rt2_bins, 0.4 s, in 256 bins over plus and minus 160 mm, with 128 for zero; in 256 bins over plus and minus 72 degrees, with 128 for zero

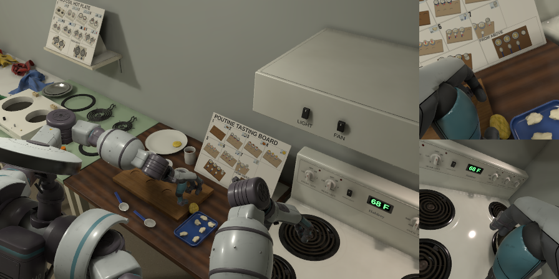R 341 -638 328, -1 0 -100, 63 -78 0, 119, tips 21 -14 152, 30 130 154, 6 130 155. L 621 -198 69, -6 -23 -97, -96 26 0, 30, tips 24 -23 134, 24 -93 135, 9 -55 93. Camera -456 -780 1248, 74 34 -58, 41 -91 -1

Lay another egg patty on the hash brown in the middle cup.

0 128 128 128 128 128 128 0 128 128 128 128 128 128 128 128 128 127 121 119 170 117 125 189 128 128 128 128 128 128 128 128 128
